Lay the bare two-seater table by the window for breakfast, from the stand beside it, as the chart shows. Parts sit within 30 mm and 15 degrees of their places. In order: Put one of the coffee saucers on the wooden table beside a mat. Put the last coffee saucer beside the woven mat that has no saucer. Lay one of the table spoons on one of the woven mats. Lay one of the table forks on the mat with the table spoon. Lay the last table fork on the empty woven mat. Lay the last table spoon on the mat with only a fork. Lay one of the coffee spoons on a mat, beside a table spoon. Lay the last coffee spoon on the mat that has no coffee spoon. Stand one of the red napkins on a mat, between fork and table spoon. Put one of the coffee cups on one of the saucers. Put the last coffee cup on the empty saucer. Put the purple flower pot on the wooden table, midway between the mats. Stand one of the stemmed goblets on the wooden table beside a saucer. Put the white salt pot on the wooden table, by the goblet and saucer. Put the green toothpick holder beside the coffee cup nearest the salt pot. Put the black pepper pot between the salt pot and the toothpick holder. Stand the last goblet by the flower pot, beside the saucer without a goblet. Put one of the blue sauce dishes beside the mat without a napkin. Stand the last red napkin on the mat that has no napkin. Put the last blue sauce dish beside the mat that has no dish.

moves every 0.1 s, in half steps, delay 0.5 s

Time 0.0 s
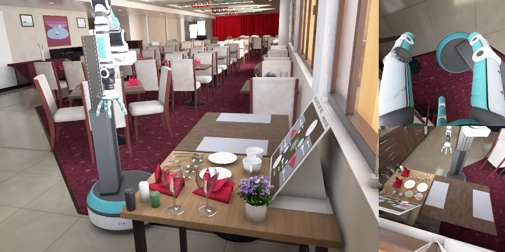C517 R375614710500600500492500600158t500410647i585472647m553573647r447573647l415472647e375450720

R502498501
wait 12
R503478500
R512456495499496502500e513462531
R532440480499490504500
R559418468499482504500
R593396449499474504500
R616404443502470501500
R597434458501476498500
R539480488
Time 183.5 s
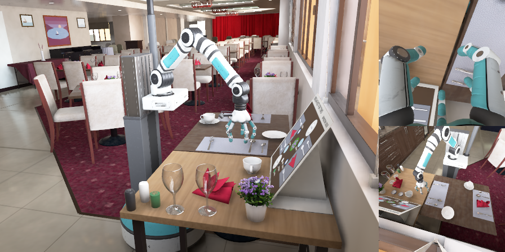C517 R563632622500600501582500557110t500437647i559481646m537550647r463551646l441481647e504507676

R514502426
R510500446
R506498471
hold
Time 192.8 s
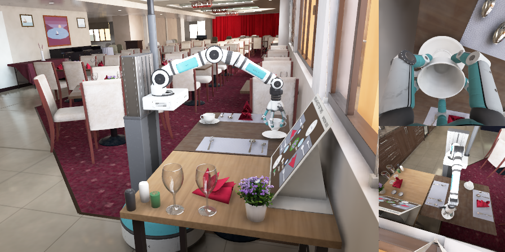C517 R628639698500600500438500578074t500456646i541487646m527536646r474537646l456486646e536531711

R496522499
hold
hold
R498496499
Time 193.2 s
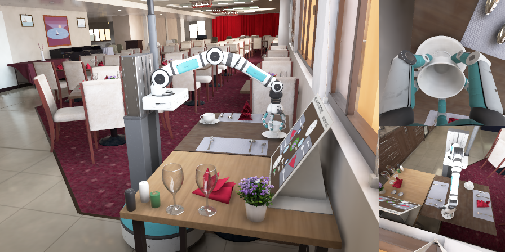C517 R627644699500600501439499579074t500456646i541487646m527536646r473537646l456486646e538534711

hold
R498498499t500510497i487504496m490490496r509488496l514505496
Rt500503499i495501499m497496499r503496499l505502499
Rt500499500i501500500m501500500r500501500l499500500
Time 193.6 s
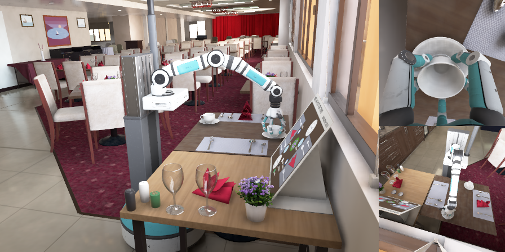C517 R627650699500600501439499579074t500456646i541487646m527536646r473537646l456486646e539537711

hold
Rt500499500m500501500r500501500
Ri501500500m500501500r499500500l499500500
Rt500497500i502499500m501502500r498502500l497499500
Rt500493500i508497500m504506500r496505500l493498500
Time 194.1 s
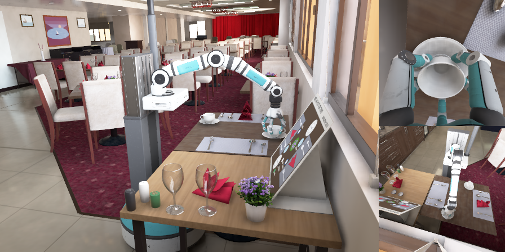C517 R627650699500600501439499579076t500455646i542486646m528537646r473538646l455486647e539537711

Rt500491500i510496500m505508500r494508500l491497500
Rt500490500i511496500m505509500r494508500l491497500
Ri507498500r496504500l495498500
Rm502503500r498502500
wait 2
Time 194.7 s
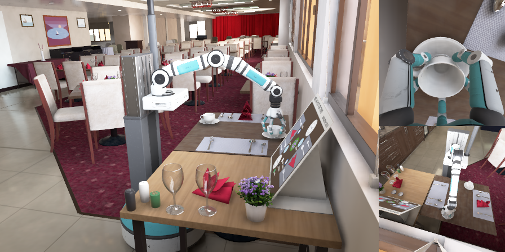C517 R627650699500600501439499579086t500449647i547485647m530541647r470542647l450484647e539537711

R497478497t500498500i502499500m501501500r499501500l498499500
R497454495t500495500i505498500m503504500r497504500l495498500
R491430482500502500500t500492500i508497500m505507500r495507500l492497500
R484418466500504500500t500490500i510497500m507509500r494509500l490497500
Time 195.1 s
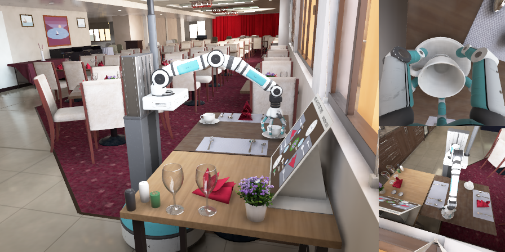C517 R627650699500600501439499579102t500441647i556482647m534547647r465548647l444482647e539537711

R476418444500508500500t500489500i511497500m507510500r493509500l489497500
R467428429500510500500t500489500i511497500m507510500r493509500l489496500
R462438417500510500500t500488500i511496500m507509500r493509500l489496500
R461446412500512500500t500489500i511496500m507509500r493510500l489496500
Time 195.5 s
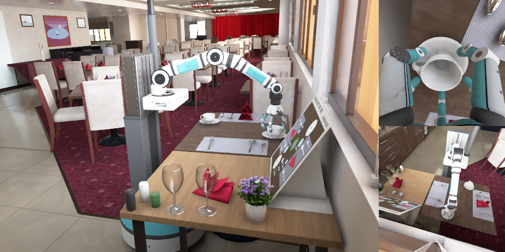C517 R626642697500600500439499579110t500437647i560480647m537551647r463551647l440480647e537532710

R459454407500512500500t500488500i511496500m507509500r493510500l489497500
R458462406499510502500i509497500m505508500r495508500l491497500
R459466405499510502500t500495500
R458468403500512500500r499501500
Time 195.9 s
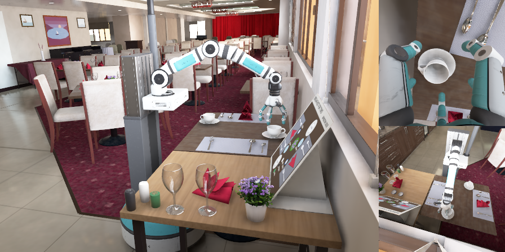C517 R620626683500600500444500583138t500423647i573476647m545562647r455562647l427476647e530520704

R456472402500512500500
R456474402500512500500
R458476403499510502500
R458476403499510502500
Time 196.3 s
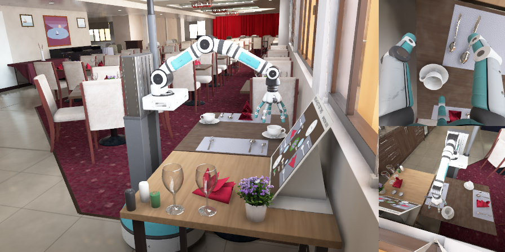C517 R612618663500600500452500588158t500410647i586472647m553573647r447573647l415472647e524515696

R459478407500510500500
R462478414498508499500
R468484432497506500500
R477488453
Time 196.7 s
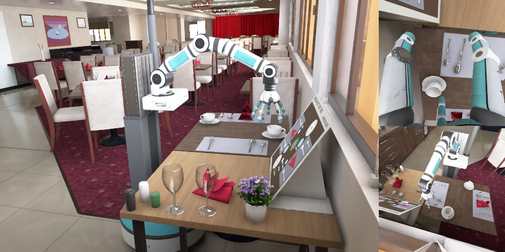C517 R603612641500600500459500591158t500410647i586472647m553573647r447573647l414472647e519514687

R487492474
R496494492500500500500
hold
hold
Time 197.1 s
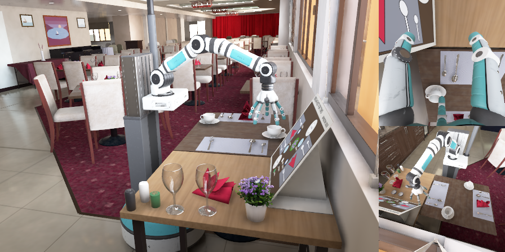C517 R595608623500600500465500594158t500410647i586472647m553573647r447573647l414472647e515515680

hold
hold
R497498503
hold
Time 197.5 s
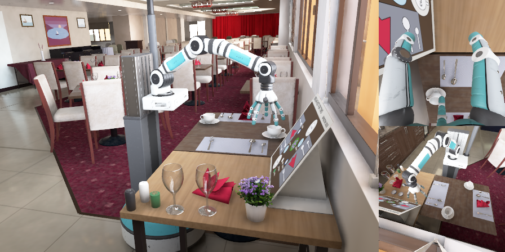C517 R593607620500600500465500594158t500410647i586472647m553573647r447573647l414472647e515516678

hold
R499498502
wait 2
B497498500
B489490500
B477480500
B467472500
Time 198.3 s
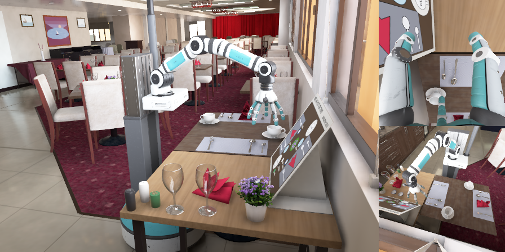C517 R594607620500600500465500594158t500410647i586472647m553573647r447573647l414472647e515516678

B462468500
B463468500
B468472500
B477479500
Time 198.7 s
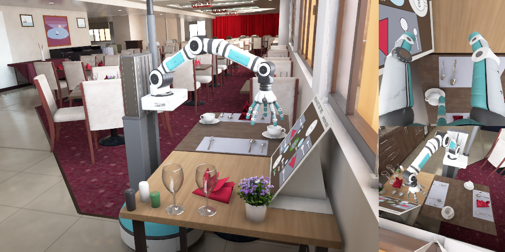C517 R591607619500600500465500594158t500410647i586472647m553573647r447573647l414472647e512516677

B488489500
B496494499
B498489499
B497478500
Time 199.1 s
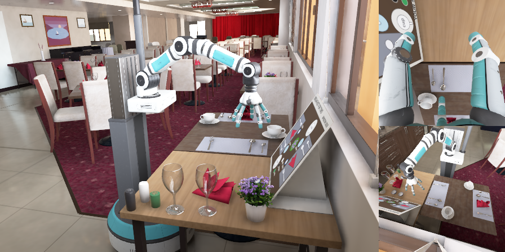C517 R570607609500600500466500594158t500410647i586472647m553573647r447573647l414472647e494515669

B494467500
B491458500
B490450500
B489445500
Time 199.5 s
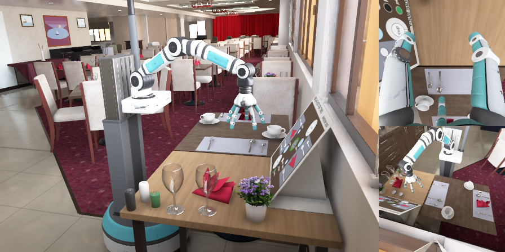C517 R565607606500600500466500594158t500410647i586472647m553573647r447573647l414472647e486516665

B489441500
B488439500
B488439500
B488442500
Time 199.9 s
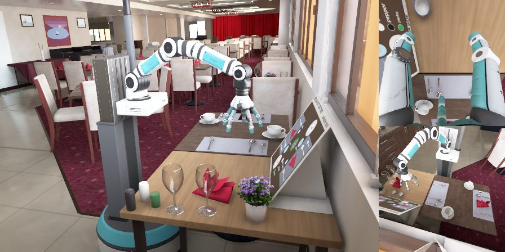C517 R558607592500600500466500594158t500410647i586472647m553573647r447573647l414472647e480516653

B490446500
B491451500
B492459500
B493468500
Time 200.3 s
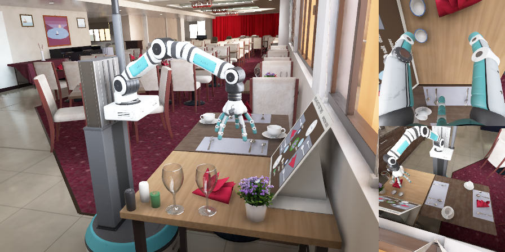C517 R544607565500600500466500594158t500410647i586472647m553573647r447573647l414472647e465516624

B496478500
B498489500
B502494500
B509488500
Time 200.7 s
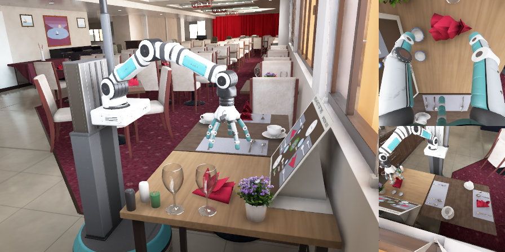C517 R534607545500600500466500594158t500410647i586472647m553573647r447573647l414472647e456516604

B518477500
B526466500
B532458500
B536454500
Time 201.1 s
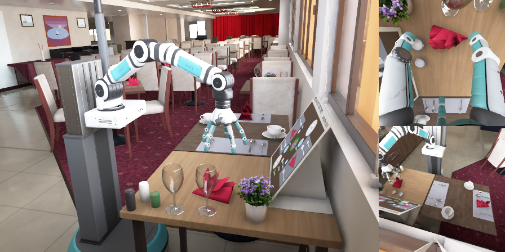C517 R532607540500600500466500594158t500410647i586472647m553573647r447573647l414472647e453516599

B537453500
B534456500
B530461500
B524469499
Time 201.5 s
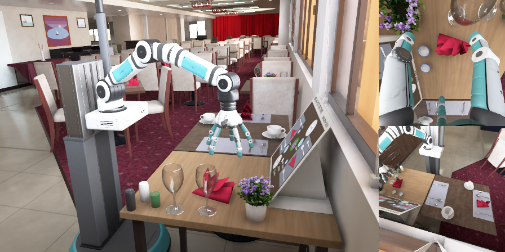C517 R538607524500600500466500594158t500410647i586472647m553573647r447573647l414472647e459516583

B516479499
hold
hold
hold
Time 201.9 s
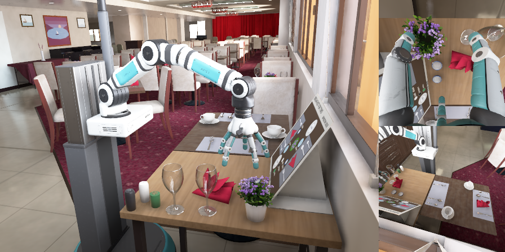C517 R547607501500600500466500594158t500410647i586472647m553573647r447573647l414472647e468516560

hold
hold
hold
hold
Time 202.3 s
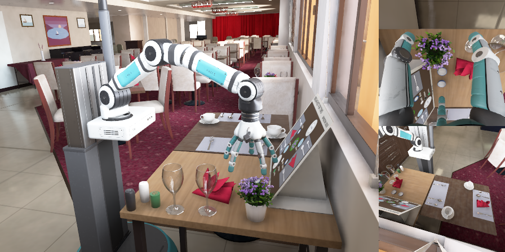C517 R549607495500600500466500594158t500410647i586472647m553573647r447573647l414472647e470515554

hold
R504516495
R512538489
R520562482
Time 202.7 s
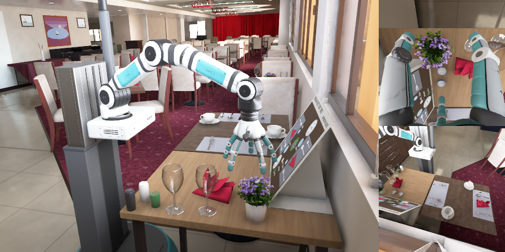C517 R549607495500600500466500594158t500410647i586472647m553573647r447573647l414472647e471516554

R524574481
R521580481
R514578486
R509568492
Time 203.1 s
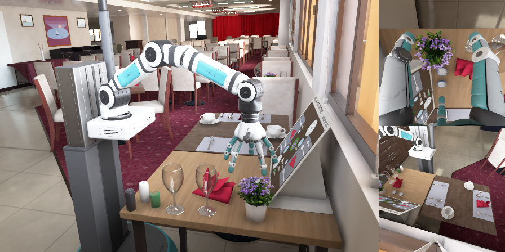C517 R550610495500600500466500594158t500410647i586472647m553573647r447573647l414472647e471517554

R504556495
R500542500
R499528502
R499514502
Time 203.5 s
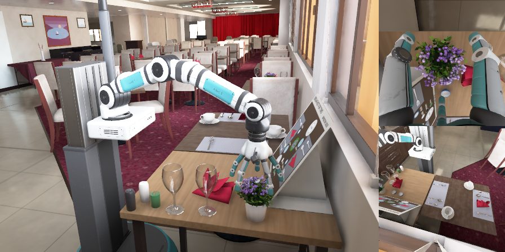C517 R555628490499600500466500594158t500410647i586472647m553573647r447573647l414472647e478534548

hold
hold
hold
hold
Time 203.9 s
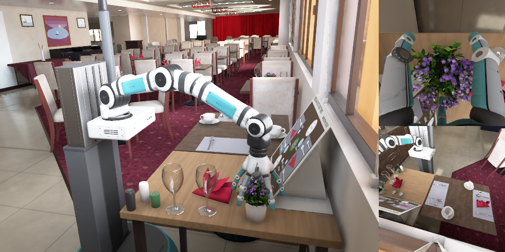C517 R556638490500600500466500594158t500410647i586472647m553573647r447573647l414472647e479540547

Rt500504500i497501500m498497500r502497500l503501500
Rt500505500i495502500m497495500r503496500l505502500
hold
Rt500504499i497501499m498497499r502497499l503501499
Rt500503500i497501500m498497500r502497500l503501500
Rt500503500i496501500m498497500r503497500l504501500
Rt500501500i496501500m497496500r503496500l504501500
Rt500498500i496501500l504501500
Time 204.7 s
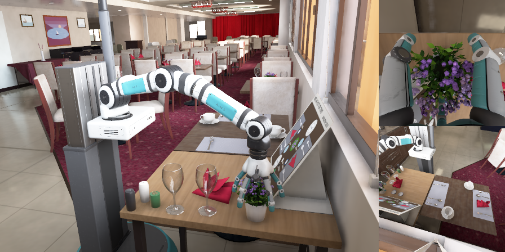C517 R556639490500600500466500594155t500414647i582473647m550569647r450569647l418473647e479541547

Ri496501500m498497500r502496500l504501500
Ri496501500m498497500r502496500l504501500
Ri496501500m498497500r503497500l504501500
Ri496501500m498497500r503497500l504501500
Ri502500500m498496500r503497500l504502500
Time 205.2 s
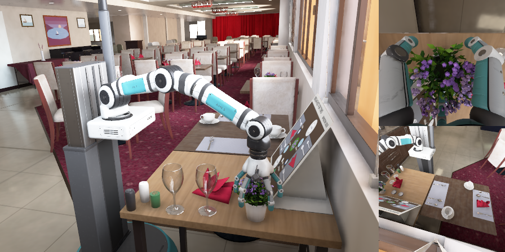C517 R556639489500600500466500594144t500417646i575475647m546563647r454563647l425475647e479541547

Rm498496500r503496500l504502500
Rm497496500r499500500l504502500
Rm500501500r499501500l504501500
Rl504501500
Rl504501500
Rl504501500
Rl504501500
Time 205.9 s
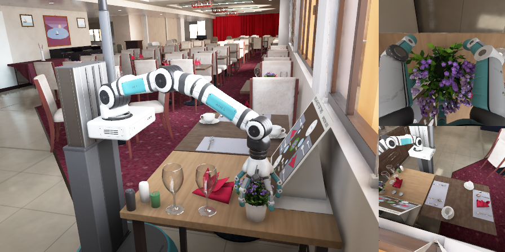C517 R556639490500600500466500594138t500414646i574476647m543558647r457559647l433478647e479541547

Rl504501500
Rl504502500
Rl504502500
Rl504502500
Rl505501500
Rt500510501i496501501m497496501r503496501l504501500
Rt500516502i488504502m492489501r508489501l511503499
Rt500520502i480506502m487481501r513482501l518506498
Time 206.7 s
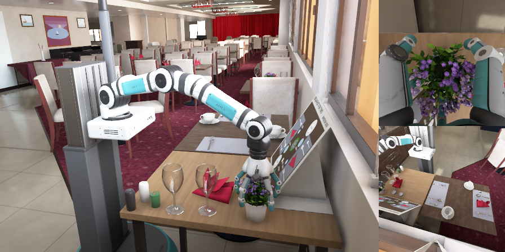C517 R556639490500600500466500594140t500414646i574476647m543560647r457560647l442482647e479541547

Rt500518502i480506501m485480500r514480500l519506497
Ri483505501m486480500
Ri486505501m487482500l517504498
Rt500517502r513482500
hold
R497486503
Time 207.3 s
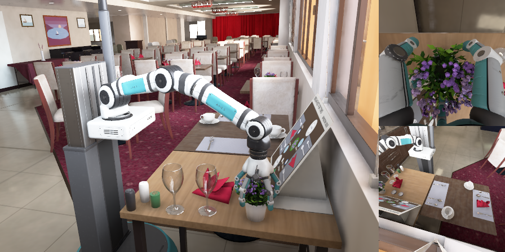C517 R556639490500600500466500594134t500420646i569478648m542559647r458559647l446483646e479541547

R499470504
R500458518i487504502m487483501l516505499
R504456542
R510460570
R513466591
R513472601
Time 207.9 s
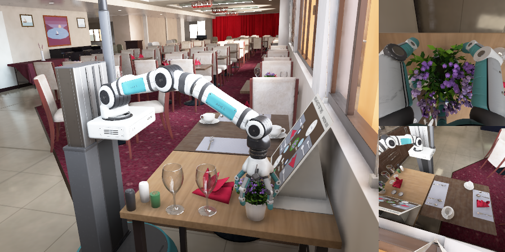C517 R556637490500600500466500594134t500420646i567479647m542559646r458558647l446484646e479539548

R515476602l516506498
R515482605
R515484605
R515486605
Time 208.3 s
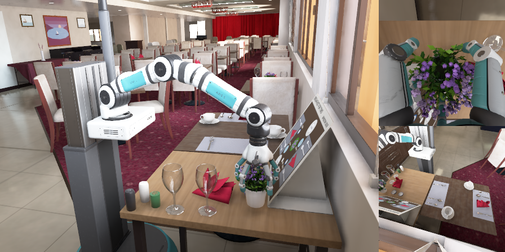C517 R558630501500600500466500594134t500420646i568479647m542559647r458559647l446484646e479531552

R515486605i487505501m486483500
R513488604
R513488604
R515488605
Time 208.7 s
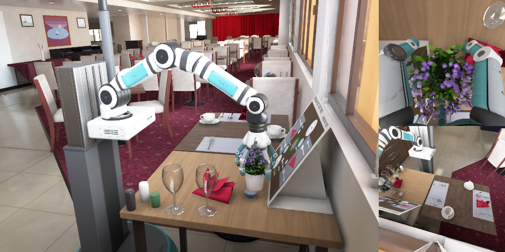C517 R562626523500600499466501594134t500420646i568479647m542559647r458559647l446484646e479520563

R516488604
R515490602
R516488604i488504502m486483501r513482501l515507498
R515488605
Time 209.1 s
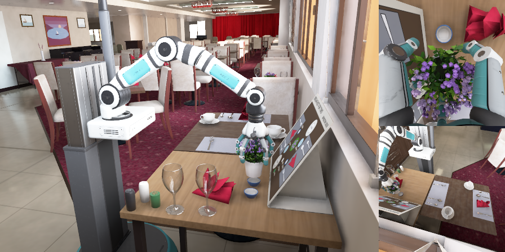C517 R566624549500600499466501594134t500420646i567480647m541559646r458559646l446484646e480513577

R513488604
R515488602
R515488602
R513490604
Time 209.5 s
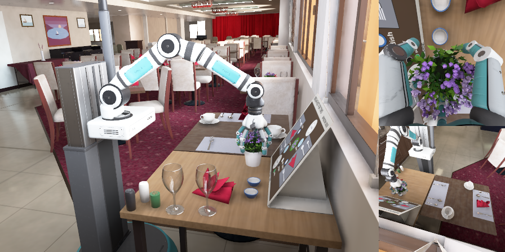C517 R570622572500600499466501594134t500421646i567480647m541559646r458559646l446485646e481511587

R513490604
R516490604
R515492602
R515492602
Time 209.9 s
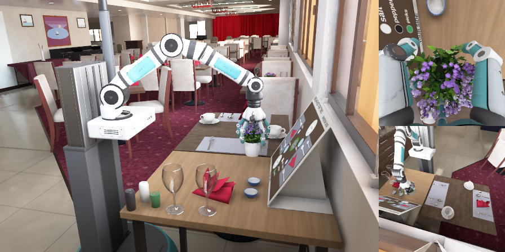C517 R573620595500600499466501594134t500421646i568480647m541560646r458559646l446485646e482511597

R513494604t499515502i488505501m485483501r514482500l515507498
R513498604
R515502602
R514508599
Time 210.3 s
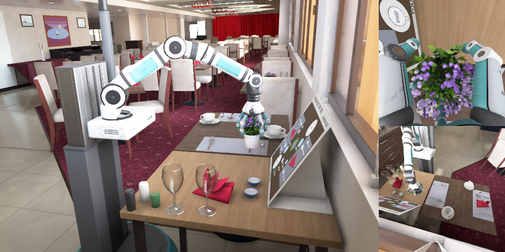C517 R577619618500600499466501594134t500421646i568480647m541560646r458559646l446485646e484515607

R512518593
R509526572
R505530545
R502524523t499515503i490504502
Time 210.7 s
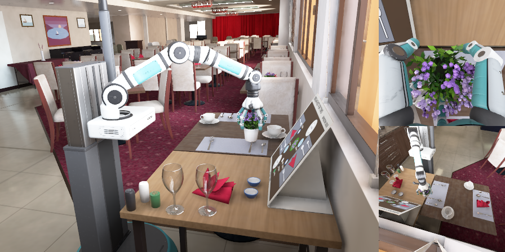C517 R581619641500600499466501594134t500421646i567481647m541560646r458560646l446485646e487523618

R499510507t499514502l515507498
hold
hold
R497496497
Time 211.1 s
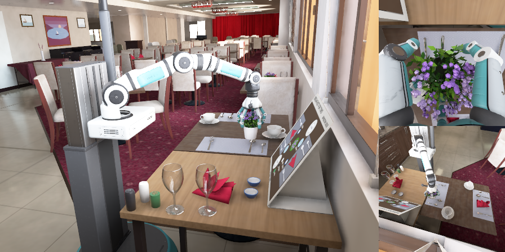C517 R583624656500600499466501594134t500421646i567481647m541560646r458560646l446485646e490532624

B499502500
B495508500
Rt499514502i489504501r515483501l515508498 B489517500
B484525500
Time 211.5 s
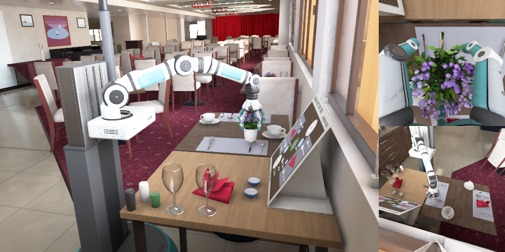C517 R584627658500600500466500594134t500421646i568481647m541560646r458560646l446485646e490536626

B480532500
B477537500
B475540500
B475541500
B476540500
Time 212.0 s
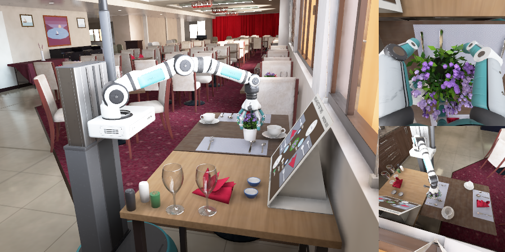C517 R583627662500600500466500594134t500421646i568481647m541560646r458560646l446486646e489536630

B477537500
B480532500
Rt499513502i491504501 B484525500
Rt499513502 B489517500
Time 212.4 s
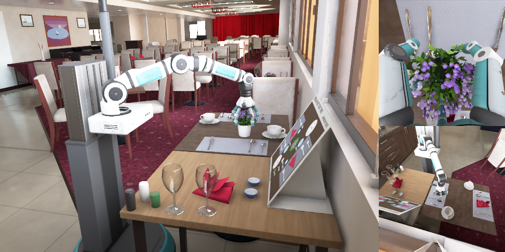C517 R577627682500600500466500594134t500421646i568481647m541560646r458560646l446486646e483536653

Rt499513502m484483501 B495508500
Rt499513502 B499507500
Rt499513502 B501515500
Rt499513502 B502528500
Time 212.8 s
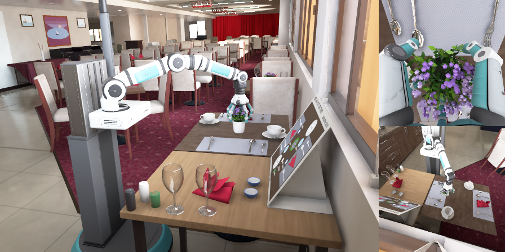C517 R572627700500600500466500594134t500421646i568481647m541560646r458560646l446486646e478536668

Rt499513502 B503541500
Rt499513502l516507498 B503549500
Rt499513502i491505501 B503553500
Rt499513502 B503552500
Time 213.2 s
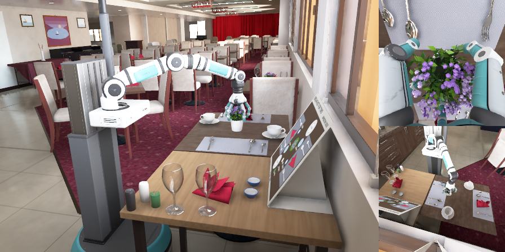C517 R571626703500600500466500594134t500421646i568481647m541560646r458560646l446486646e478536671

Rt499513502 B502547500
Rt499513502 B502538500
Rt499513502 B502527500
Rt499513502 B501514500
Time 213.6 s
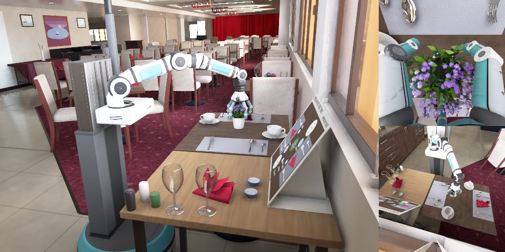C517 R578627722500600500466500594134t500421646i568481647m541560646r458560646l446486646e485536692

Rt499513502
Rt499513502
Rt498513502i492504501
Rt498513502
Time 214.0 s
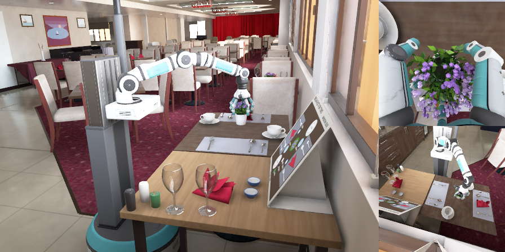C517 R583627738500600500466500594134t500421646i568482647m541560646r458560646l446486646e490536706

Rt498513502m483483501
Rt498513502
Rt498513502
Rt498513502
